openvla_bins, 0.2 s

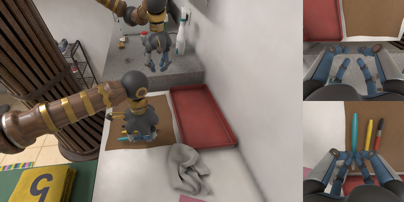R -34 146 600, 5 68 73, 66 -57 49, 11, tips 0 -15 177, 16 5 177, 3 15 176, -13 -4 176. L 31 -177 716, 5 67 74, -65 58 -49, 39, tips 0 30 179, 29 0 179, 0 -29 178, -30 0 179. Base. Camera 1419, -5 -68 -74

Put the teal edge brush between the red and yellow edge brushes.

130 112 142 128 128 128 0 128 128 128 128 128 128 128 128 128 128 128 128 128 128 128 128 128 128 51 128 128 128 128 128 128 128 128 128 128 128 128 128 128 128
